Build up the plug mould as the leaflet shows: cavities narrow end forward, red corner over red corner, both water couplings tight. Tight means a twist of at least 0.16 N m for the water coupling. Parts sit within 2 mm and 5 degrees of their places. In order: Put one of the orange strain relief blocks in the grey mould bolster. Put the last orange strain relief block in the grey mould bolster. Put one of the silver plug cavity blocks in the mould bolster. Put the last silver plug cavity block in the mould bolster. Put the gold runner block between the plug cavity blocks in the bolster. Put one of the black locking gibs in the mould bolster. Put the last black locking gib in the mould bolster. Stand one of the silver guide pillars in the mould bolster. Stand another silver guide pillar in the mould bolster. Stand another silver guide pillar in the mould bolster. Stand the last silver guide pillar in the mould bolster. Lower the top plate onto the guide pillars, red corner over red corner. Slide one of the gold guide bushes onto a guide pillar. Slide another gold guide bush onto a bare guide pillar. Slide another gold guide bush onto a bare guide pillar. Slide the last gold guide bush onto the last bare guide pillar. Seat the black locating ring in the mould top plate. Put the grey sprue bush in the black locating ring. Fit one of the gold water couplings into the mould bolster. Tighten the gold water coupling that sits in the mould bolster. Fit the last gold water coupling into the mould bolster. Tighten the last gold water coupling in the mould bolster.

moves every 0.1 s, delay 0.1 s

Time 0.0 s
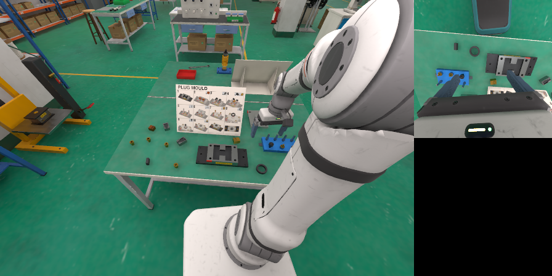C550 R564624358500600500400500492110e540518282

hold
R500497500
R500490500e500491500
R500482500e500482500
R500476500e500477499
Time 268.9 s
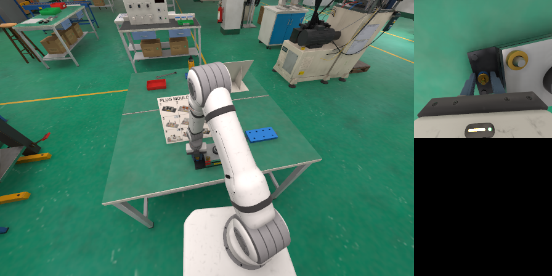C550 R487700376500600500599500513034e503556342

hold
R500499499500500500466
hold
R500500500
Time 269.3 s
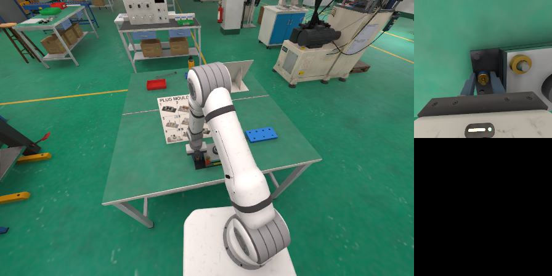C550 R487700376501600500598500519034e503556342

hold
hold
hold
R500500500500504501500
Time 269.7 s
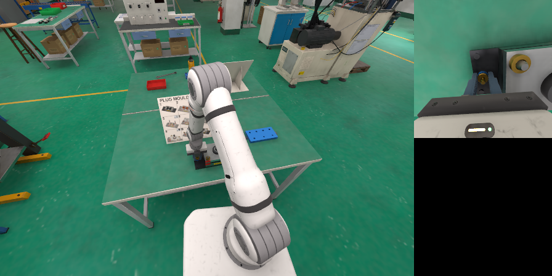C550 R487699376501600499598500519024e503556342

R500500500500523501500
R500500500500545500500
R500500500500556500500
R499500500500558501500
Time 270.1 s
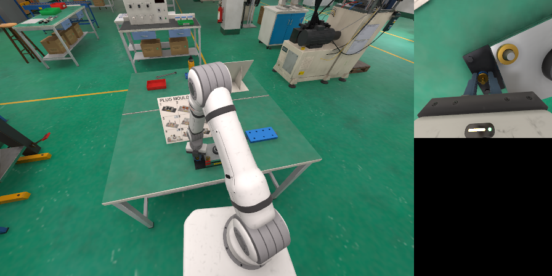C550 R487699376500600499597500477024e503556342

R499500500500558501500
R499500500500558500500
R499500500500558500500
R499501501500558501500
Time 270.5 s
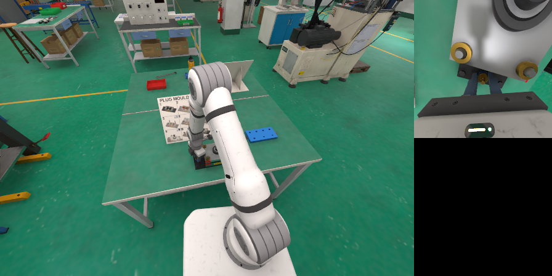C550 R487700376500600499549499413024e503556342

R499501501500558501500
R499501501501558500500
R499501501500558500500
R499501501500558500500
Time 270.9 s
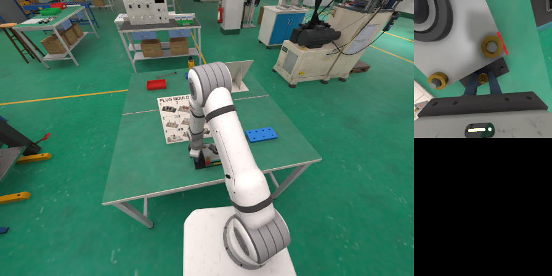C550 R487700376500600500468500405024e503556342

R499501501501558500500
R499501501501558501500
R499501501500558501500
R499501501500558500500
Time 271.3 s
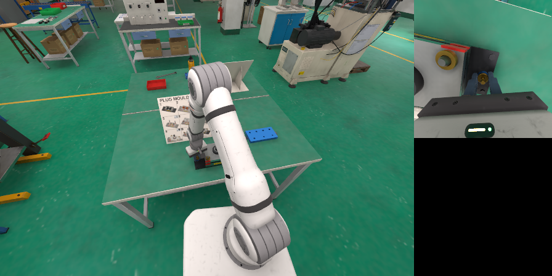C550 R487700376500600500408500460024e503556342

R499501501500558500500
R500501501500558501500
R500501501501558500500
R500501501500558500500
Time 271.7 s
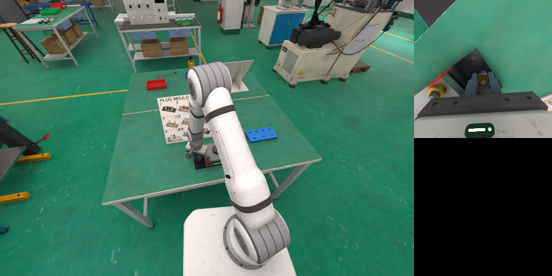C550 R487700376500600500409500541024e503556342

R500501501500557501500
R500501501500558500500
R500501501500558500500
R500501501501558500500
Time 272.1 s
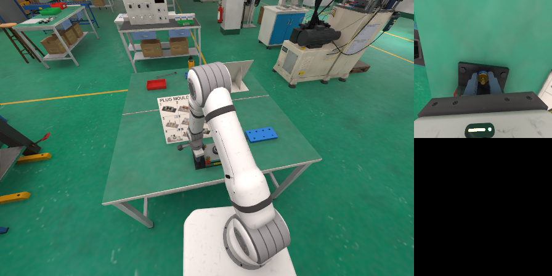C550 R487700376501600500469501595024e503556342

R500501501501558500500
R500501501500558500500
R500501501500558500500
R500501501501554500500
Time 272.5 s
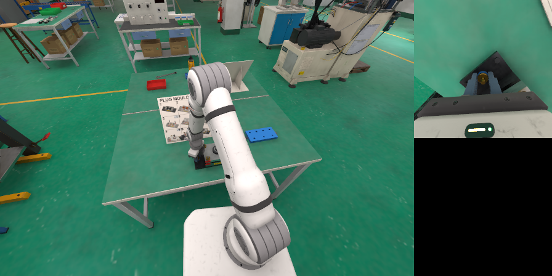C550 R487700376500600499549500587024e503556342

R500501500501535500500
hold
R500501500500502500500
hold
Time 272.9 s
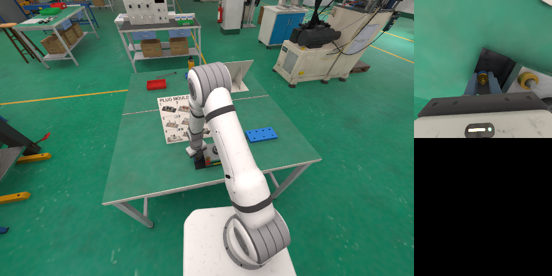C550 R487700376500600499580500560024e503556342

hold
R500501500500500500510
hold
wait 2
R500499500500496500500
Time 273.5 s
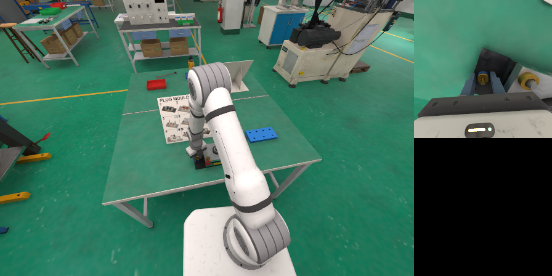C550 R487700376500600499580500559034e503556342

R500499500500478500500
R500500500500458500500
R500500500500447500500
R500500500500446500500
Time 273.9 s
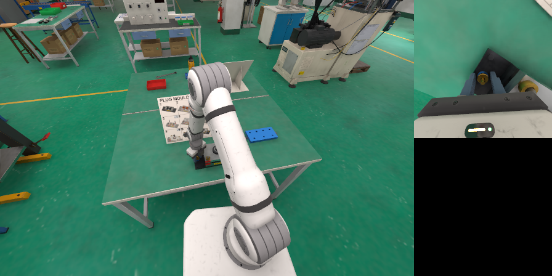C550 R487700376500600499559500581034e503556342

R500499500500446500500
R500500500500445500500
R500500500500445500500
R500500500500446500500
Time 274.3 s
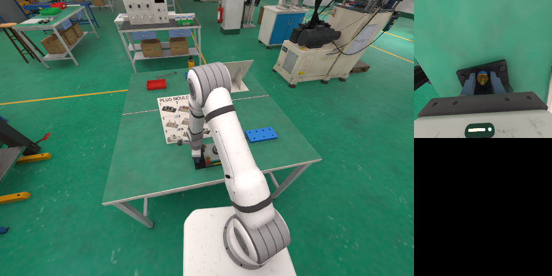C550 R487700376501600500485500599034e503556342

R500500500500446500500
R500500500500445500500
R500500500500445500500
R500499500500446500500
